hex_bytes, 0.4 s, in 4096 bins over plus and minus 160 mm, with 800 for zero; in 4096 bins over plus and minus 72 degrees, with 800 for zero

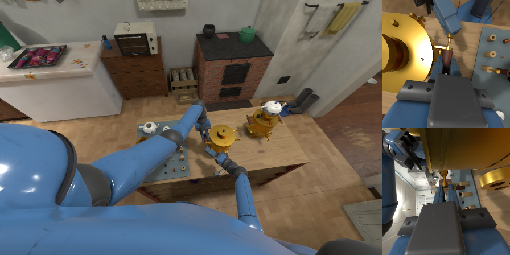R 102 780 365, -71 16 68, 25 97 4, 12. L 91 777 447, 22 85 -48, -98 17 -14, 21. Base. Head 14 56. Camera 945, 0 83 56, 100 0 0

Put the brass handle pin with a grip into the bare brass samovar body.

8967FA8AE800800800FFF800800800800800800FFF800800800800800
